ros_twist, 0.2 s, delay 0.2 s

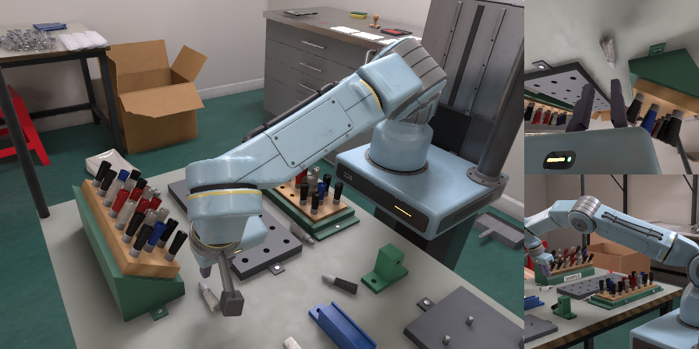R 702 146 876, -2 -33 -94, 100 -3 -1, 25. Base. Camera 879 525 1307, -49 -69 -53, -83 56 3

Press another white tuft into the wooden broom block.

twist: {linear: {x: 0.002, y: 0.004, z: -0.003}, angular: {x: 0.00, y: 0.00, z: 0.00}}
gripper: {position: 0.025}
cmd_vel: {linear: {x: 0.000, y: 0.000}, angular: {z: 0.00}}
